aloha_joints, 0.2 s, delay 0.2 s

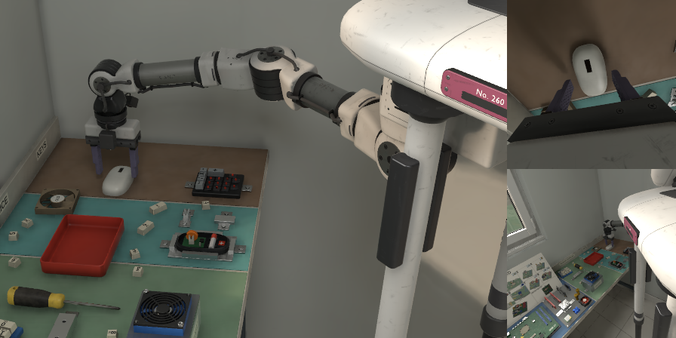R joints 5 93 -105 50 -78 81 -89, 881 225 38, 0 0 -100, -73 -69 0, 72. Torso joints 626. Base. Camera -424 853 901, 67 -53 -52, -61 -79 1
[0.087, 1.625, -1.838, 0.879, -1.356, 1.406, -1.561, 0.65, 0.626, 0.000, 0.000, 0.000]

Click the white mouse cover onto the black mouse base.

[0.078, 1.592, -1.850, 0.856, -1.369, 1.379, -1.564, 0.65, 0.626, 0.000, 0.000, 0.000]
